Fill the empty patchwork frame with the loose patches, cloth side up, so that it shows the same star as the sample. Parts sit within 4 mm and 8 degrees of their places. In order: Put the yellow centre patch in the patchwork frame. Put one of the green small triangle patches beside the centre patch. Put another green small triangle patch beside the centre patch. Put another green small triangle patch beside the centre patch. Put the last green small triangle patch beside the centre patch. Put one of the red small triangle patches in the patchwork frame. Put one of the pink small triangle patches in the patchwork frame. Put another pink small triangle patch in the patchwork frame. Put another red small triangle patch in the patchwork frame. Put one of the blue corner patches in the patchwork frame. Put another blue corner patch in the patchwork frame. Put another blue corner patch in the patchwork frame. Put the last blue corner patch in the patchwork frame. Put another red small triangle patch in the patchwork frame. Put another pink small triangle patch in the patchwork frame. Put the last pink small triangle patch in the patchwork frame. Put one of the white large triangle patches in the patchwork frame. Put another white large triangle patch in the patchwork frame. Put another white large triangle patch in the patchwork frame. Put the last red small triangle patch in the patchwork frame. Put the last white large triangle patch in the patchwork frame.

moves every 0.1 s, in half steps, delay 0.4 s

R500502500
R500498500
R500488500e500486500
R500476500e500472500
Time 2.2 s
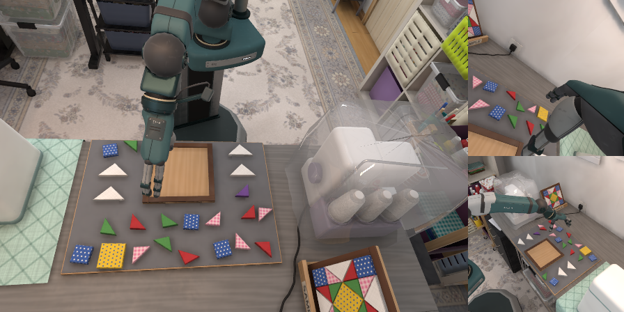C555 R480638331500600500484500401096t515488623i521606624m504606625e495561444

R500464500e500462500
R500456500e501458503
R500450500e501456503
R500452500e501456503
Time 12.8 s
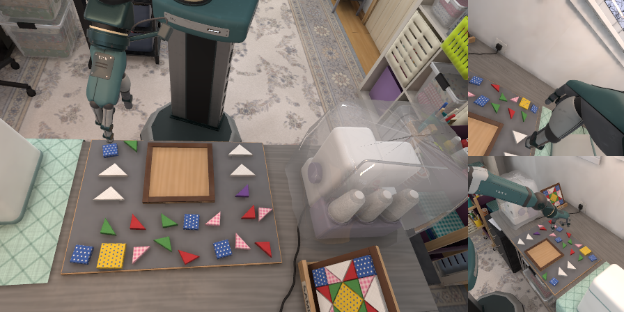C555 R459617341500600501480501402048t515502626i516587626m506544574e476519448

R486598422i499515499m500500502
R485600424497500501500
R486602427
R489606430
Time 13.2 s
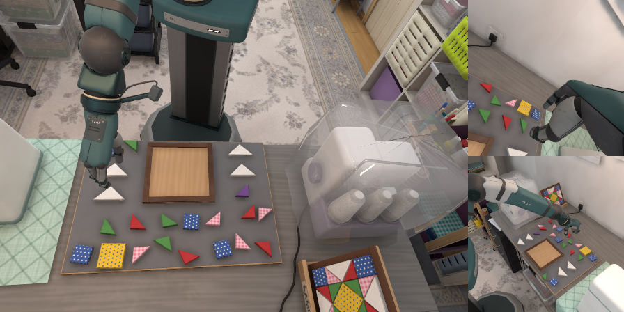C555 R455637324501600501480501402035t516512625i516581626m507544573e472533427

R488606437
R489602448
R491592463
R496572476
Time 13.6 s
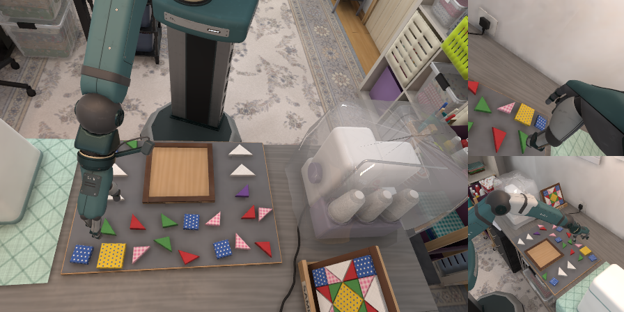C555 R452658308501600501480501402049t515503624i515591625m506544574e468553410

R498550486
R498528495
hold
hold
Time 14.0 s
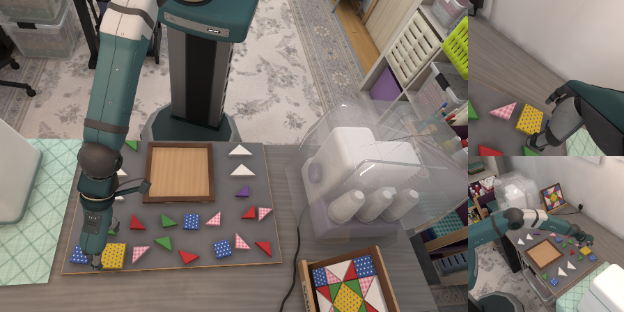C555 R451678298501600501480501402049t515503624i515591625m506544574e467577401

hold
R501508498
R501514498
R500518500
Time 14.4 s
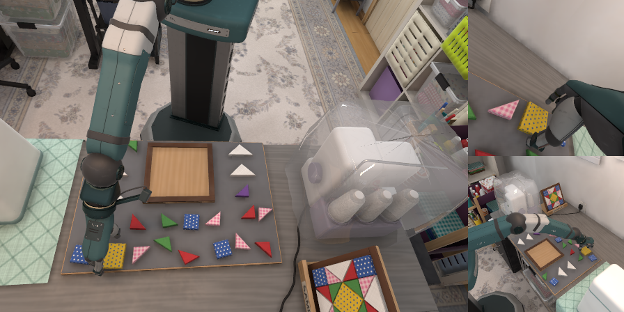C555 R450683297500600500480500402049t515503624i515591625m506544574e466584399

R500518500
R500518500
R500518500
R500518500
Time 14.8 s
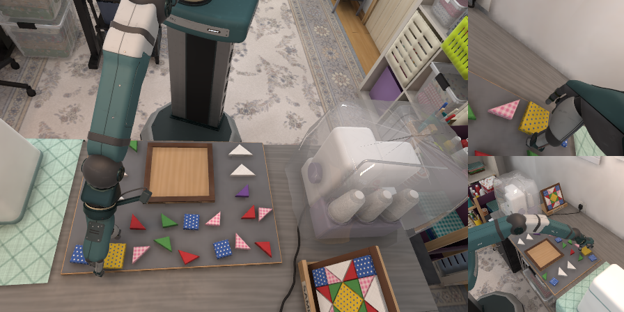C555 R450685297500600500480500402049t515503624i515591625m506544574e466585399

R502516501
R502512501
hold
hold
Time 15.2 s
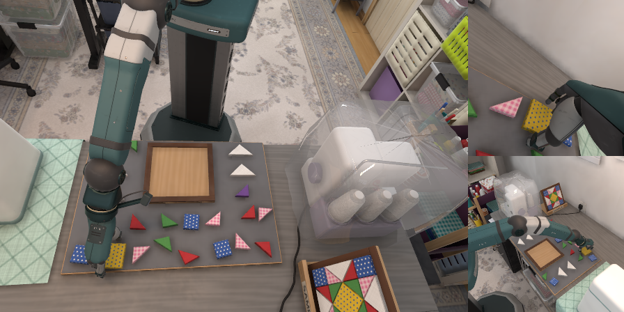C555 R450688297500600500480500402049t515503624i515591625m506544574e466588399

R499504502t500506500i500494500
R499500502
Rt500506500i500494500
R498500499t500505500i500494500
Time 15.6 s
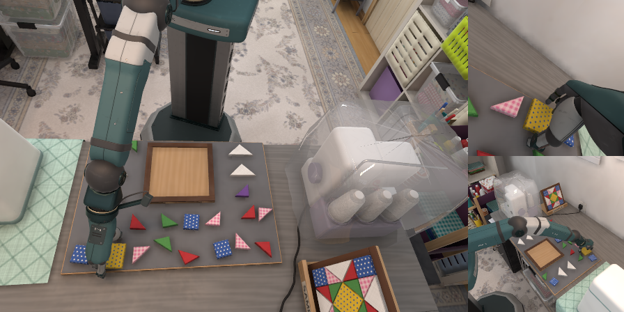C555 R451689297501600500480500402049t515503624i515591625m506544574e466590399

R500500500500500500500t500505500i500494500
Rt501500500i500499500
R500502500t500504500i500496500m500500499
R500502500501496503500t500504500m500500497
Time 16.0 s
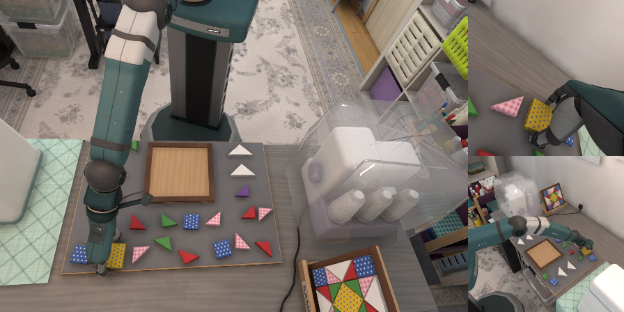C555 R451689297500600500480500402040t515509624i515584625m506544574e466589399

R503502499502480514500t500505500
R504502500501464527500m500500497
R506502501500456533500i501496500m500500497
R508504502499454535500
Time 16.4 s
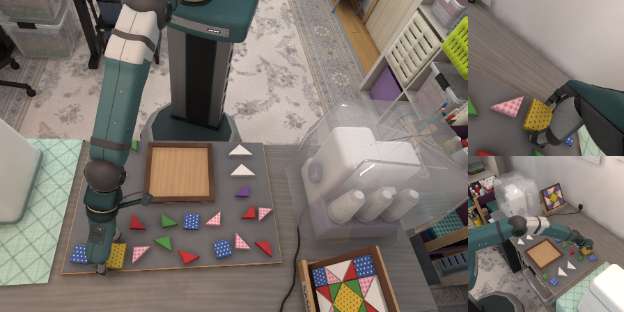C555 R451688297500600500480500402039t515509624i515582625m506544574e466589399

R507504503496454536500
R506504505492456536500
R505506504487458538500
R505506504487462536500
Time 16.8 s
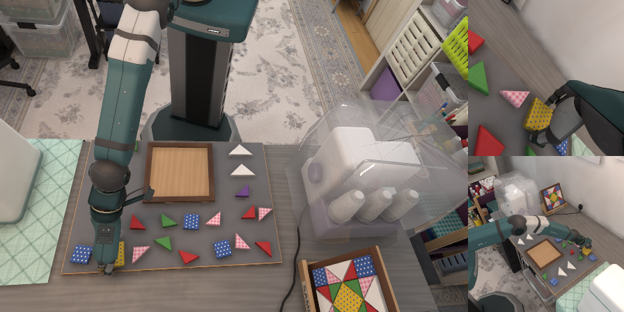C555 R451688297484599499503499400038t515510624i515582625m506544570e467588399

R503504504492478523500
R502500501
R500486500
R500470500500500500500
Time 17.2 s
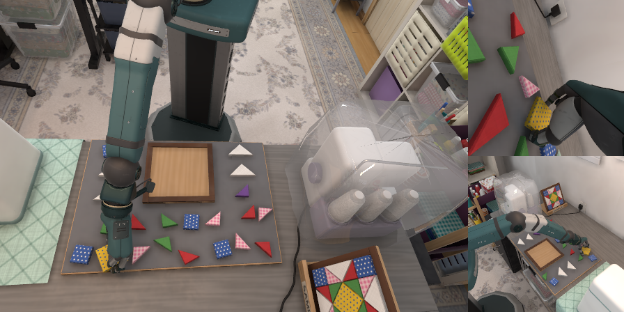C555 R451689297457588482539500408038t515510624i515582625m506544569e469585399

R502462505
R508462515
R521468536500498500500
R532476559500496500500
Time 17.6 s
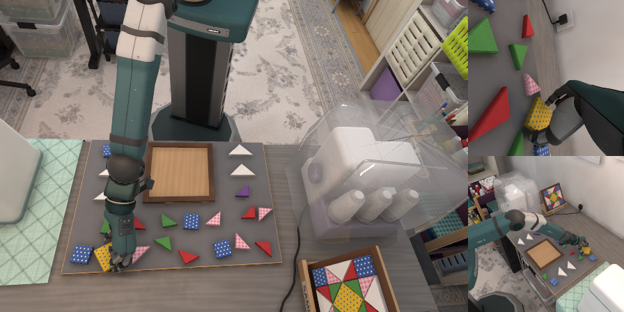C555 R451686297453585477544500410038t515510624i515582625m506544569e470582399

R544486580500494500500
R552496595503494499500
R555502603503494499500
R555504603503492499500
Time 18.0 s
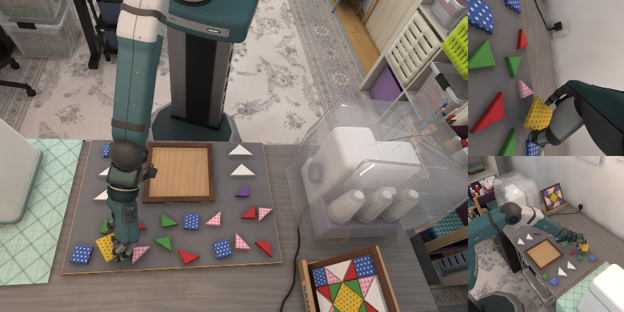C555 R454678302453585475546500411038t515510624i515582625m506544569e471572401

R553504603503492499500
R556504602501492498500
R556504602501490498500
R556504602503490499500
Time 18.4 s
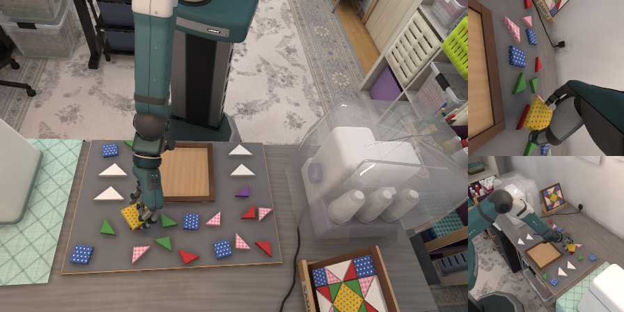C555 R466677323455585473550500413038t515510624i515582625m506544569e476558407

R550508592503490499500
R543514578500490500500
R532524555500492500500
R520526534503496499500
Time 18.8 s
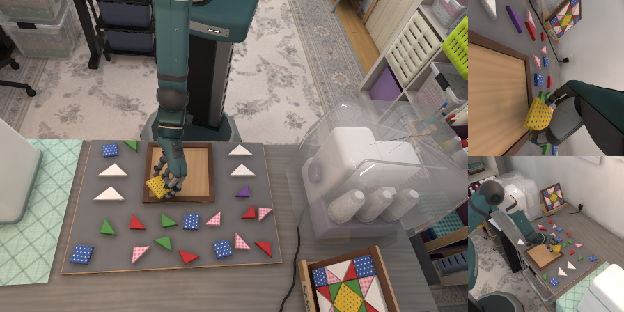C555 R478677344457585470556500417038t515510624i515582625m506544569e481549412

R510520516
hold
R500502500
hold
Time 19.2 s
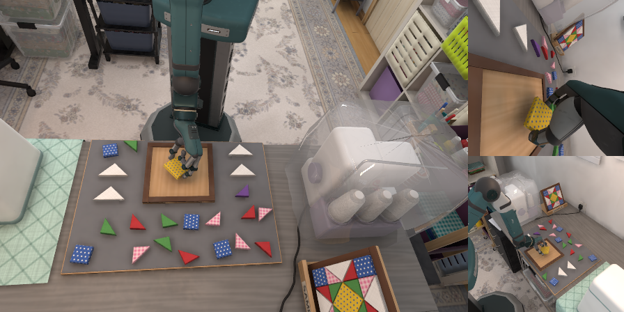C555 R485679358459585468561499421038t515510624i515582625m506544569e486547413

R500502500
R500510500
R498518499501502498500
R498522499
R500520500501502498500
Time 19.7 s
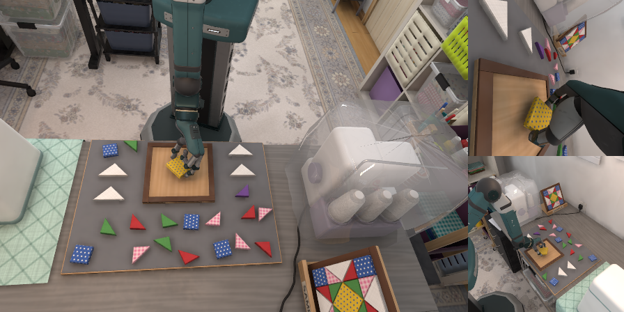C555 R487682360459586469561500421038t515510624i515582625m506544569e487548412

R500512500501502498500
R500506500
hold
hold
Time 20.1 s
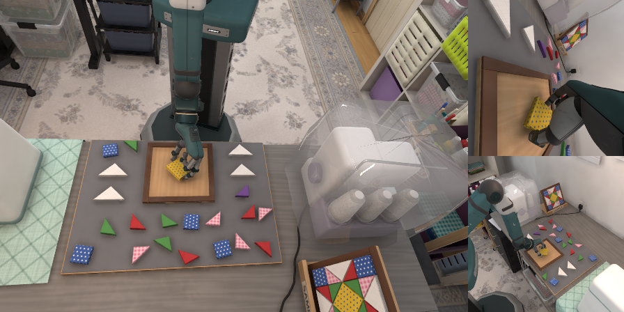C555 R486684360460586470561500420038t515510624i515582625m506544569e487550411

Rt500503500i500497500m500500499
Rt500501500i500499500m500500499
Rt500499500i500501500m500500501
Rt500497500i500503500m500500501
Rt500496500i500504500
Rt500496500
Rt500498500i500503500m500500502
